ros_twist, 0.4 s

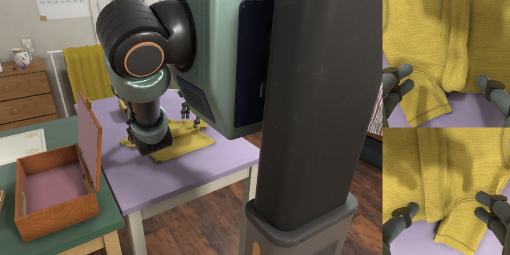R 572 -108 54, 6 24 -97, 100 0 6, 74, tips 0 -45 146, 12 46 147, -12 46 147. L 565 94 53, 6 -27 -96, -100 -1 -6, 83, tips 0 49 145, 12 -52 147, -12 -51 147. Base. Camera -369 362 563, 79 -40 -46, -46 -89 -3

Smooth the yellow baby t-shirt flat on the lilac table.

right_twist: {linear: {x: -0.031, y: -0.006, z: -0.002}, angular: {x: 0.03, y: -0.01, z: 0.00}}
right_gripper: {position: 0.060}
right_thumb: {thumb_x: 0.000, thumb_y: 0.011, thumb_z: 0.000}
right_index: {index_x: 0.000, index_y: -0.014, index_z: 0.000}
right_middle: {middle_x: 0.000, middle_y: -0.014, middle_z: 0.000}
left_twist: {linear: {x: -0.028, y: 0.010, z: -0.002}, angular: {x: -0.02, y: -0.02, z: 0.00}}
left_gripper: {position: 0.076}
left_thumb: {thumb_x: 0.000, thumb_y: 0.003, thumb_z: 0.000}
left_index: {index_x: 0.000, index_y: 0.017, index_z: 0.000}
left_middle: {middle_x: 0.000, middle_y: 0.014, middle_z: 0.000}
cmd_vel: {linear: {x: 0.000, y: 0.000}, angular: {z: 0.000}}
